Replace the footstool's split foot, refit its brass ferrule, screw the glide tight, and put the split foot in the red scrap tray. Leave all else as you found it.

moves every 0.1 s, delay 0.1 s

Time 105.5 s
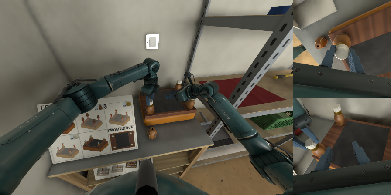C539 R532591365443558558571500571052e599592276 L504598355500600500549500587034e446551307 E500539

L502500500500532500500
L501500500500532500500
L501500499500531500500e500495501
L501500499500524500500
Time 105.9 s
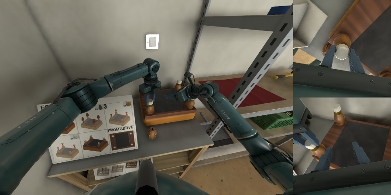C539 R532591365443558558571500571052e599592275 L504598355500600500582500557034e446551307 E500539

L501500499499517500500
R500500500 L500500500500496500500
hold
hold
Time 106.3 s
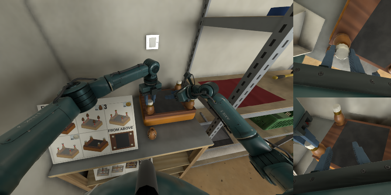C539 R532592365443558558571500571052e599592275 L504599355500600500588500548034e446550307 E500539

hold
hold
L500500500500498500522
hold
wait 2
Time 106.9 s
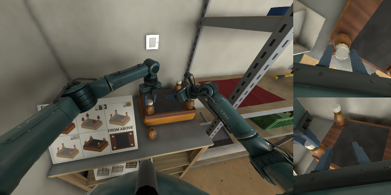C539 R532592365443558558571500571052e599592275 L504599355500600500587500549047e446550307 E500539

hold
hold
L500498500
L500494500
L500486500
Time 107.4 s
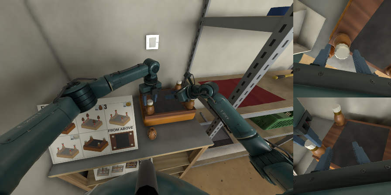C539 R532592365443558558571500571052e599592275 L504598355500600500587500550056e446550307 E500539

L499476497501499501500
L498468492502497502500
L495465480505494504500
Re500500500 L494472470508492506500e481479500
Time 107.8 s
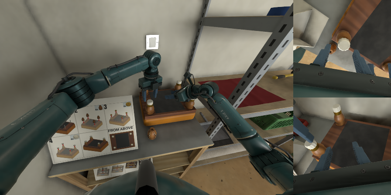C539 R532592365442558558571500571052e599592275 L504587353498600502585500552056e445546308 E500539

L498491467509491507500e486483500
L504513469508491507500e497495500
L509532473507492507500e506510501
L512542475507492507500
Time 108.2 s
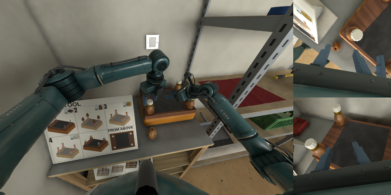C539 R532592365442558558571500571052e599592275 L504586340487598515578501563056e440540308 E500539

L514547475507492506500
L514545476507493506500
L511539479506494505500
L509531484505495504500
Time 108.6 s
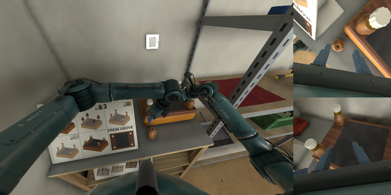C539 R532591365443558558571500570052e599592276 L510604330476595522570501571056e447548308 E500539

L506521489504497502500
L504512493502498501500
L502505497
hold
